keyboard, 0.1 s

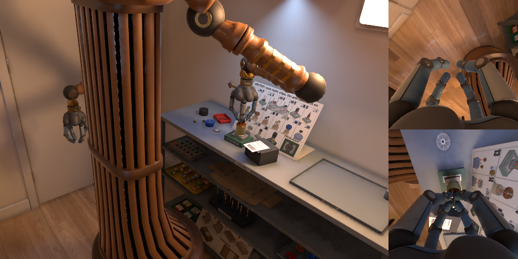R 279 650 1432, 0 100 0, 99 0 -14, 12, tips 0 -16 179, 16 0 179, -1 16 179, -15 0 178. L -628 887 1548, 0 100 0, 63 0 77, 30, tips 0 25 179, 24 0 179, 0 -25 179, -25 0 179. Base. Camera 1589, 2 45 89, 100 -5 0

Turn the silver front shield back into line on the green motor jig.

R> a1 e2 x1
